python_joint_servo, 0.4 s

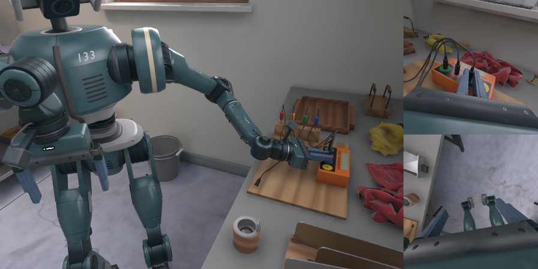R joints 112 10 -100 91 -68 84 -102, 415 28 259, 0 0 -100, 0 -100 0, 110. L joints -43 44 26 102 -36 -63 -77, 246 713 78, 27 95 -16, 96 -27 -1, 10. Torso joints 362. Base. Camera 846 191 598, -84 17 -52, 23 97 -4
right.servo_j([1.961, 0.167, -1.746, 1.589, -1.185, 1.465, -1.774])
right.gripper.move(0.110)
left.servo_j([-0.756, 0.763, 0.458, 1.778, -0.625, -1.094, -1.347])
left.gripper.move(0.010)
torso.move(0.362)
base.move(0.000, 0.000, 0.000)

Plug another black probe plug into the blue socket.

right.servo_j([1.962, 0.168, -1.746, 1.591, -1.185, 1.465, -1.774])
left.servo_j([-0.767, 0.768, 0.472, 1.789, -0.600, -1.092, -1.363])
left.gripper.move(0.000)
base.move(0.000, 0.000, 0.001)
